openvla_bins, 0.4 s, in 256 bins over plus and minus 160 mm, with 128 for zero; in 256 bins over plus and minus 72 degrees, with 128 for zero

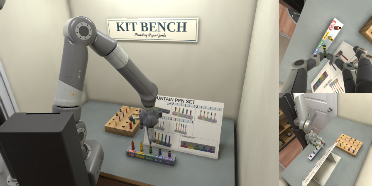R 56 229 1154, 6 86 51, -15 -49 86, 5, tips 0 -16 175, 30 96 176, 0 12 177, -30 95 176. Base. Camera 875, -6 -89 -45

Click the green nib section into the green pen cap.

129 144 136 128 132 130 0 128 132 126 128 127 128 128 123 125 128 128 128 128 128 128
